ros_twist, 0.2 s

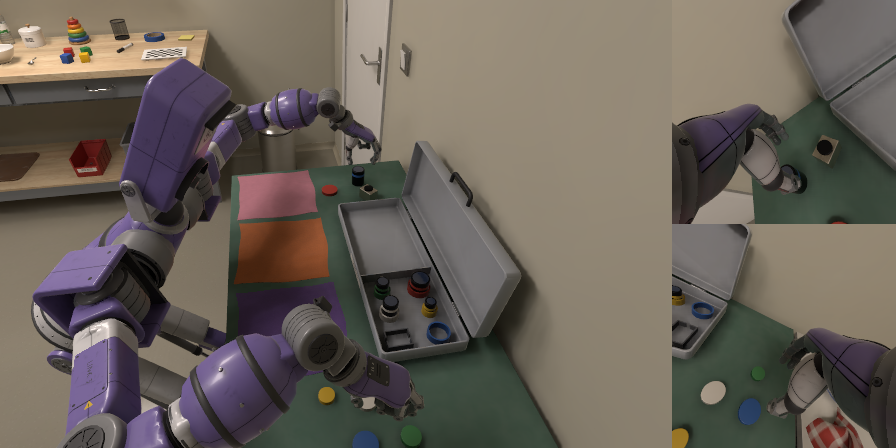R 580 -300 953, 0 1 -100, 100 -1 0, 58, tips 15 10 125, 24 84 126, 6 83 126, -10 41 66. L 517 530 913, 0 -1 -100, -97 -23 0, 58, tips 15 -10 124, 24 -83 125, 7 -83 125, -10 -40 66. Base. Camera 535 -638 1613, -7 77 -64, 100 9 0

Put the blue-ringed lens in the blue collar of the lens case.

right_twist: {linear: {x: 0.000, y: 0.000, z: 0.000}, angular: {x: 0.00, y: 0.00, z: 0.00}}
right_gripper: {position: 0.059}
right_thumb: {thumb_x: 0.000, thumb_y: 0.000, thumb_z: 0.000}
right_index: {index_x: 0.000, index_y: 0.000, index_z: 0.000}
right_middle: {middle_x: 0.000, middle_y: 0.000, middle_z: 0.000}
right_ring: {ring_x: 0.000, ring_y: 0.000, ring_z: 0.000}
left_twist: {linear: {x: -0.039, y: 0.112, z: -0.104}, angular: {x: 0.00, y: 0.00, z: 0.08}}
left_gripper: {position: 0.058}
left_thumb: {thumb_x: 0.000, thumb_y: 0.000, thumb_z: 0.000}
left_index: {index_x: 0.000, index_y: 0.000, index_z: 0.000}
left_middle: {middle_x: 0.000, middle_y: 0.000, middle_z: 0.000}
left_ring: {ring_x: 0.000, ring_y: 0.000, ring_z: 0.000}
cmd_vel: {linear: {x: 0.000, y: 0.000}, angular: {z: 0.00}}
